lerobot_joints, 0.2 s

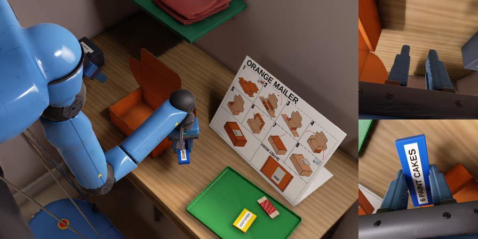R joints 0 0 108 0 -107 -53, 431 -216 121, 1 0 -100, -79 61 -1, 35. L joints -1 -20 122 -1 -72 2, 422 212 131, 50 1 -87, -2 100 0, 28. Torso joints 734. Base. Camera -181 -870 1381, 42 46 -78, 74 -68 0
{"right_j1.pos": -0.1, "right_j2.pos": -0.2, "right_j3.pos": 107.5, "right_j4.pos": -0.2, "right_j5.pos": -107.0, "right_j6.pos": -52.6, "right_grip.pos": 37, "left_j1.pos": -1.4, "left_j2.pos": -19.8, "left_j3.pos": 121.9, "left_j4.pos": -1.4, "left_j5.pos": -72.1, "left_j6.pos": 2.5, "left_grip.pos": 30, "t1.pos": 734.0, "forward.pos": 0.0, "left.pos": 0.0, "turn_left.pos": 0.0}

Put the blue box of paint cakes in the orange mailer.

{"right_j1.pos": -9.0, "right_j2.pos": 1.3, "right_j3.pos": 108.8, "right_j4.pos": 0.2, "right_j5.pos": -110.1, "right_j6.pos": -55.5, "right_grip.pos": 0, "left_j1.pos": -1.3, "left_j2.pos": -19.8, "left_j3.pos": 121.9, "left_j4.pos": -1.3, "left_j5.pos": -72.1, "left_j6.pos": 2.4, "left_grip.pos": 30, "t1.pos": 734.0, "forward.pos": -0.1, "left.pos": -0.1, "turn_left.pos": 0.0}
